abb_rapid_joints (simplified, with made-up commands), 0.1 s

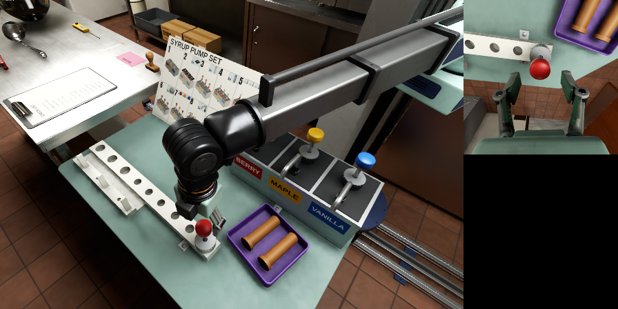R joints 88 89 225 225 0 -89 -27, 83 -909 139, 0 0 -100, 87 49 0, 64. Torso joints 705. Base. Camera 323 -987 634, -57 35 -75, 50 86 2
MoveAbsJ [88.0,88.7,224.7,224.8,0.2,-88.6,-27.4], v10, fine, tool0;
g_MoveTo 64.4;
Set_torso [704.6];
Set_base [0.0,0.0,0.0];

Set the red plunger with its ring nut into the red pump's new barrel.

MoveAbsJ [88.0,86.0,226.2,226.2,0.2,-85.9,-27.4], v150, fine, tool0;
Set_base [0.1,0.1,0.0];
